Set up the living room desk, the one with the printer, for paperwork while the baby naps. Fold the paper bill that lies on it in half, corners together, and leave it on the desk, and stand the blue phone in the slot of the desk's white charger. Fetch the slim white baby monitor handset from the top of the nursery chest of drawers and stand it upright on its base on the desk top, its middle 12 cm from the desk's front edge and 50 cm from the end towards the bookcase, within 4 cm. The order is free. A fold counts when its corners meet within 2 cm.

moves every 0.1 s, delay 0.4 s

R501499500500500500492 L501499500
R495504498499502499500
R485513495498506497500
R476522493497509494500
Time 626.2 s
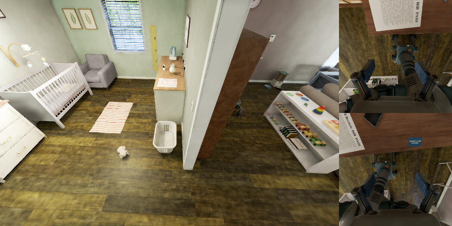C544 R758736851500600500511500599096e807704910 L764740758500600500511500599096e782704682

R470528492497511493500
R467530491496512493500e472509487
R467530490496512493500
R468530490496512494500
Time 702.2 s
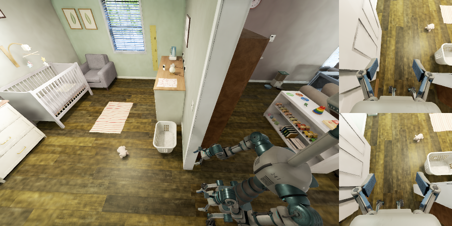C544 R553750366428570502504500600096e633776389 L550751291428570503504500600085e630778269

B504500500
B508500500
B512500500
B515499499
B519499499
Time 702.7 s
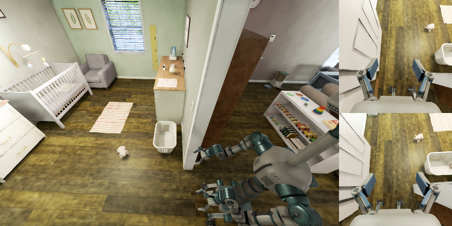C544 R553750366428570502504500600096e633776389 L550751291428570503504500600085e630778269

B522499500
B525500500
B528500499
B532499499
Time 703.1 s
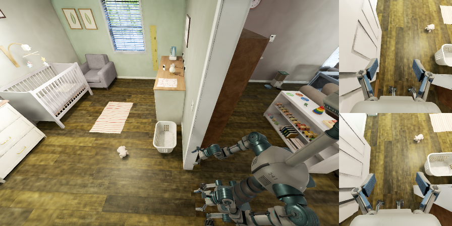C544 R549750366428570503504500600096e628776389 L546751291428570503504500600085e625778269

B536499499
B539499499
B541499499
B544499499
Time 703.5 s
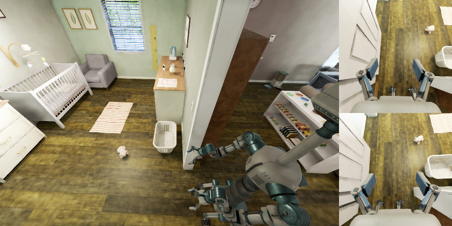C544 R537750367428570503504500600096e617776390 L534751293428570503504500600085e614778270

B547499499
B550499498
B552499498
B555499499
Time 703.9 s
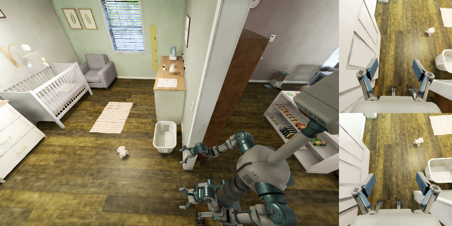C544 R521750369428570503504500600096e601776391 L517751294428570503505500600085e598778271

B558499499
B560499498
B562498498
B564498499
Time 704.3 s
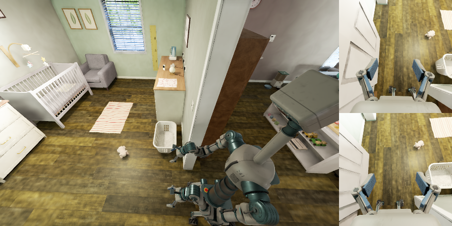C544 R499750371428570503505500600096e580776393 L496751296428570504505500600085e576778273

B566498499
B567499498
B569499498
B571499498
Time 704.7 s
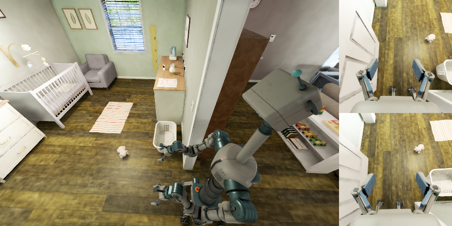C544 R474750373428570504505500600096e554776395 L470751298428570504506500600085e550778275

B572498498
B573498498
B574498498
B575498498
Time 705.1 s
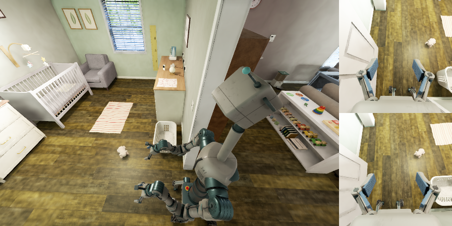C544 R445750376428570504506500600096e525776397 L440751302428570504506500600085e520778278

B575498498
B576498498
B576499498
B576499498
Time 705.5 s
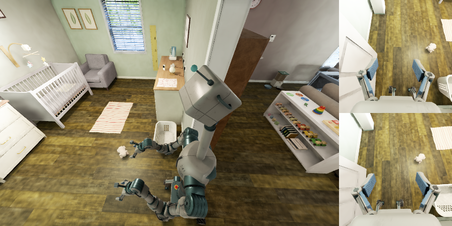C544 R413750379428570504506500600096e494776400 L408751305429570505507500600085e488778281

B576498498
B576498498
B576498498
B575498498
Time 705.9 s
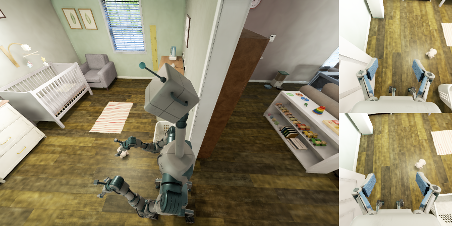C544 R384750383428570505507500600096e461776404 L379751308429570505507500600085e455778284

B575498498
B574499498
B573499498
B571498499
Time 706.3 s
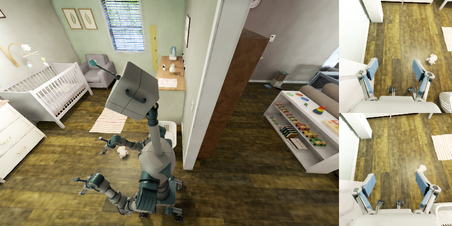C544 R351750387428570505507500600096e428776407 L346751312429570506508500600085e421778287

B570498499
B569499498
B567499498
B565498498
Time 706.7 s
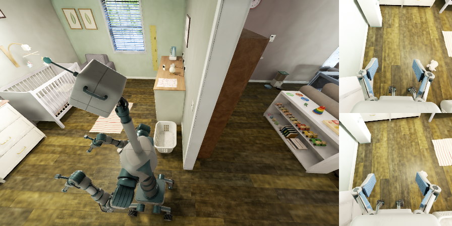C544 R319750391428570506508500600096e396776411 L313751316429570506508500600085e388778291

B563498498
B561499498
B559499499
B557499499
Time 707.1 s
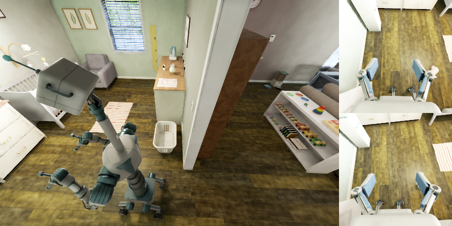C544 R285750395428570506508500600096e367776414 L279751321429570506509500600085e358778294

B554499499
B551499499
B549498499
B547499498
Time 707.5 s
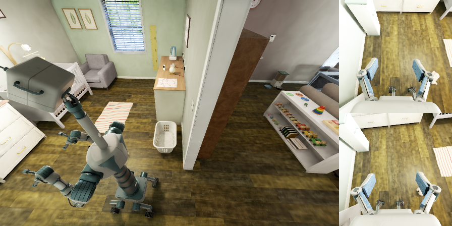C544 R259750399428570506509500600096e340776417 L252751324429570507509500600085e331778298

B544499498
B540499499
B537499499
B534499499
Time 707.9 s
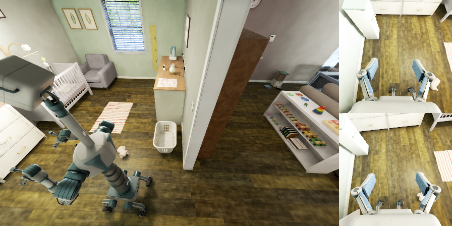C544 R239750401429570507509500600096e318776420 L232751327429570507510500600085e308778300

B531499499
B527500500
B524500500
B521500499
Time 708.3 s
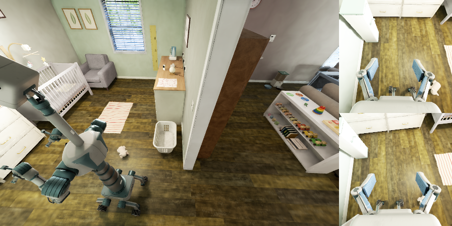C544 R219751405429570507510500600096e300776422 L211751330429570507510500599085e290778303

B517499499
B514499500
B510500500
B507500500
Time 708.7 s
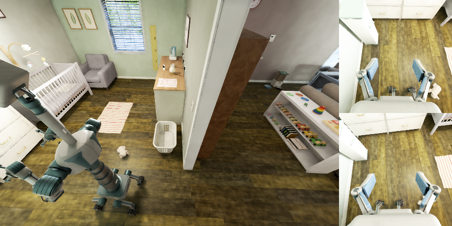C544 R207751406429570507510500600096e288776424 L199751332429570507510500599085e278778304

hold
B502500499
B504501496
B507502493
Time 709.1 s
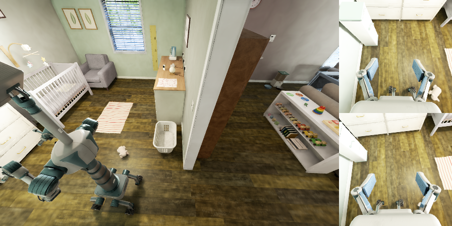C544 R200750407429570507510500600096e282776425 L193751333429570508510500599085e272778305

B511503490
B514504487
B518505483
B521506480
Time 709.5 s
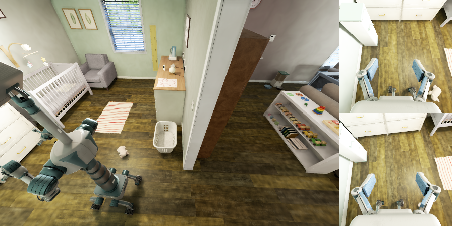C544 R200750408428570507510500599096e281776425 L192751333429570508511500599085e270778306

B525507477
B528508474
B532508470
B535508467
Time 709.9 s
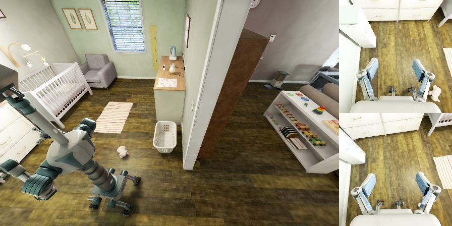C544 R195750412429570510514500599096e277776426 L184751338429570511515500599085e262778307

B538509465
B540510462
B543511459
B547512457
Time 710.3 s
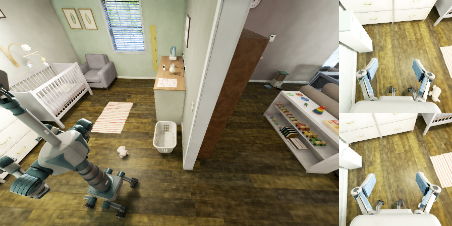C544 R188750420430570516522500598096e271776428 L171751347430570516522500597085e246778310

B550512454
B552512452
B554513450
B557513447
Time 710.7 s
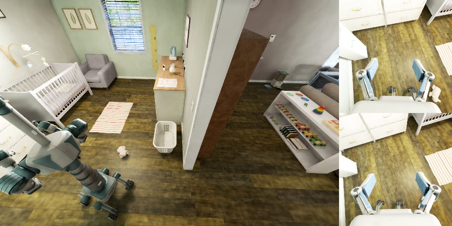C544 R178750434432570524533500594096e261776432 L153751363433570524534500594085e223778318

B559514445
B561514443
B563514441
B565515440
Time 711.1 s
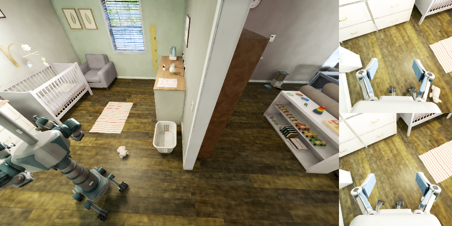C544 R168750449436570532545500590096e250776438 L135751383436570532545500589085e195778331

B567515438
B568515436
B569516435
B571516435
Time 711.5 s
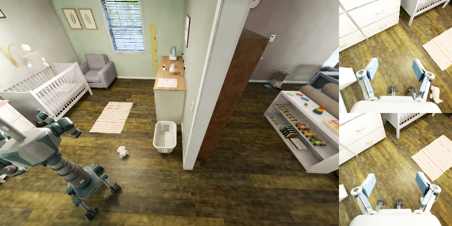C544 R159750475443570544561500579096e237776448 L113751416444570544561500579085e165778352

B572516434
B573516433
B573516432
B574516431
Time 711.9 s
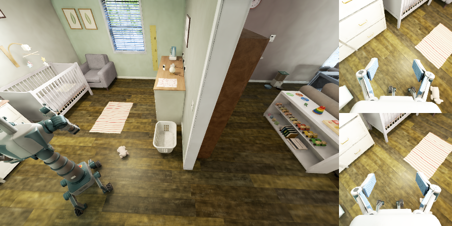C544 R154750503453570554575500566096e226776461 L098751454453570554575500566085e137778381

B574516431
B575516431
B575516431
B574517431
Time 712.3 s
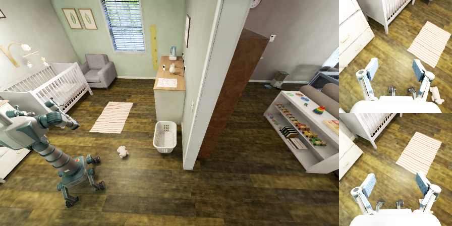C544 R154750529463570561586500552096e217776477 L090751491463570562586500551085e113778417

B573516431
B573516432
B573516433
B572516433
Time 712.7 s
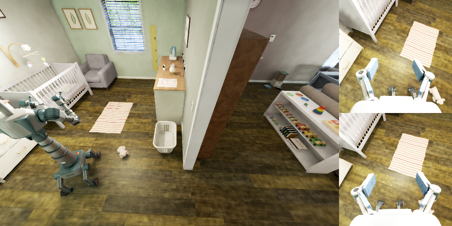C544 R162750563478570569595500530096e211776495 L091751541479570568595500530085e097778458

B571516434
B570516435
B568515437
B567515438
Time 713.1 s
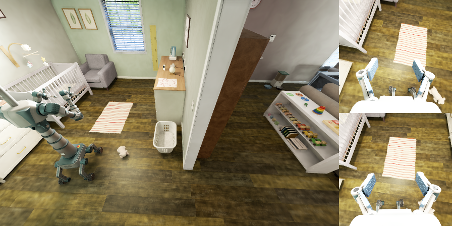C544 R176750590493570572600500510096e209776514 L101751583494570571600500509085e090778501

B565515439
B563514441
B561514443
B560514445
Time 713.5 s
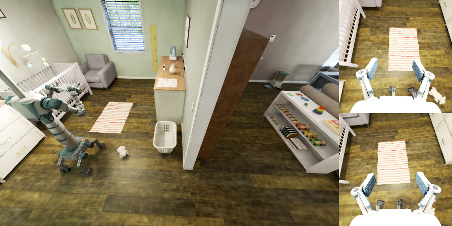C544 R193750613507570571599500490096e211776531 L119751621508570571599500489085e092778542

B557513447
B554513449
B552512452
B550512454
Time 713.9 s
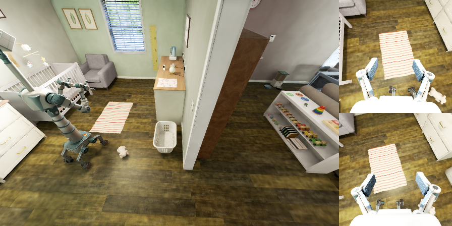C544 R211750629519570569597500474096e216776547 L138751648519570569596500474085e101778579

B547511456
B544511459
B541510462
B538510465
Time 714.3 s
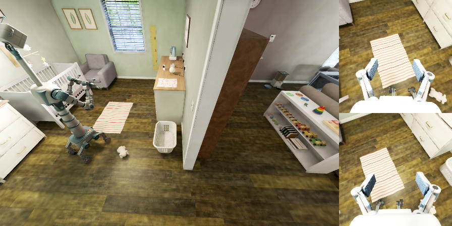C544 R233750643530570565591500457096e222776560 L165751675531570565590500457085e113778610

B534509467
B531508470
B528507473
B525507477
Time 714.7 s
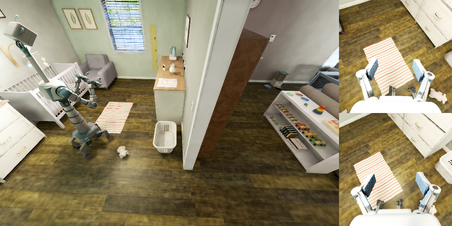C544 R250750650538570561584500446096e229776569 L187751691539570560584500446085e127778632

B522506480
B519505483
B515504486
B511503489
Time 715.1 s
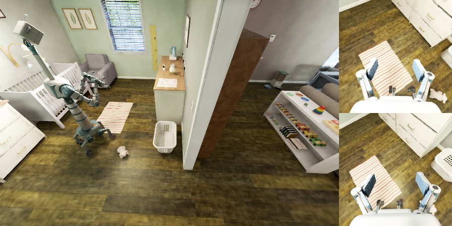C544 R262750654544570557579500439096e234776575 L203751700544570556579500438085e139778648

B507502493
B504501496
hold
hold
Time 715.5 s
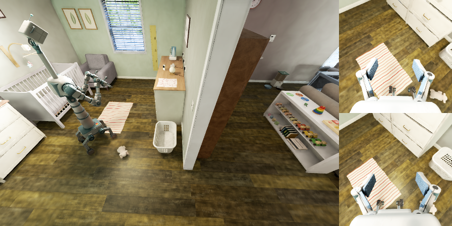C544 R270750656547570555576500435096e238776579 L213751705547570554576500435085e146778656

hold
B501500500
B504501499
B508502499
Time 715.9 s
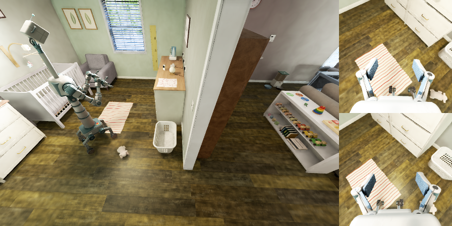C544 R272750656548570554575500433096e239776580 L217751706548570553574500433085e148778658

B513503498
B518503497
B523504497
B528505496
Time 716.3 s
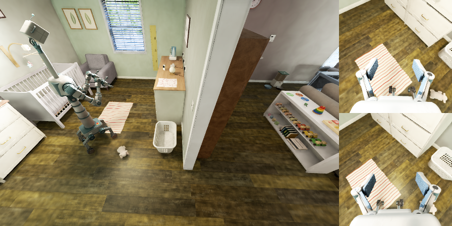C544 R273750656548569554575500433096e239776580 L217751706548570553574500433085e149778659

B532506495
B536507495
B540507495
B544508494
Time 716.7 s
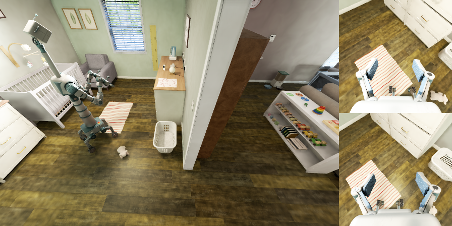C544 R277750662548570553574500433096e243776586 L222751712548570553574500433085e153778665

B547509493
B551510493
B555510492
B558510492
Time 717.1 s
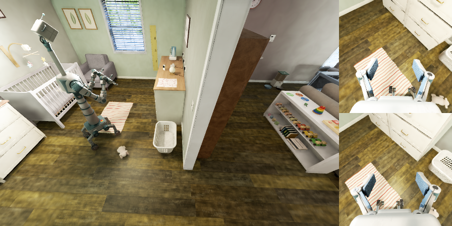C544 R285750672549570553573500432096e251776598 L231751723549570552573500432085e163778679

B560511491
B563512491
B565512491
B568512491
